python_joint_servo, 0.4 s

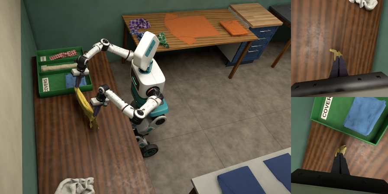R joints 112 25 -98 74 100 -83 -54, 599 -123 186, 28 7 -96, -93 -22 -28, 2. L joints 112 41 -91 98 92 -95 -20, 523 209 190, 29 7 -95, 93 22 30, 2. Torso joints 260. Base. Camera 690 1252 1606, -32 -59 -74, -93 34 12
right.servo_j([1.958, 0.431, -1.709, 1.291, 1.737, -1.456, -0.945])
right.gripper.move(0.002)
left.servo_j([1.950, 0.722, -1.589, 1.717, 1.599, -1.660, -0.357])
left.gripper.move(0.002)
torso.move(0.260)
base.move(0.000, 0.000, 0.000)

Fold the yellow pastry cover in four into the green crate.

right.servo_j([1.915, 0.304, -1.668, 1.027, 1.699, -1.415, -1.155])
right.gripper.move(0.000)
left.servo_j([1.964, 0.696, -1.597, 1.660, 1.530, -1.657, -0.314])
left.gripper.move(0.000)
